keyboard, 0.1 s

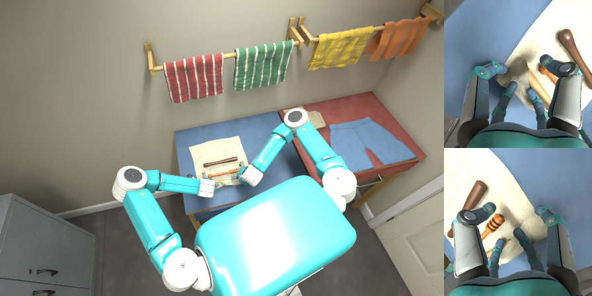R 54 1045 533, -12 88 45, 16 47 -87, 38, tips 0 -53 123, 45 0 129, 0 -1 115, -47 0 128. L -122 1053 483, -9 89 44, -21 -45 87, 49, tips 0 53 123, 32 0 124, 0 -10 122, -31 0 123. Base. Camera 1868, -4 83 56, 100 5 0

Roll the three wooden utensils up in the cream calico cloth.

R> d1 s1 z6 L> a1 s2 k1 z2
